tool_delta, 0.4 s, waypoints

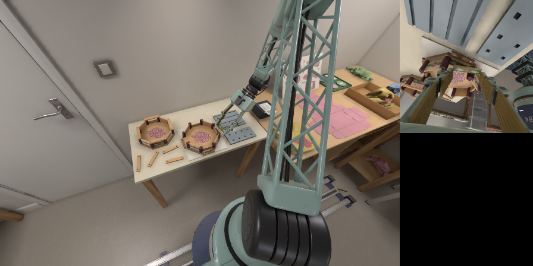R 149 718 635, -55 77 -33, 61 9 -79, 73. Camera 807, 0 78 63, 100 0 0

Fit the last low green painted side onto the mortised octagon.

R450490494465506451491
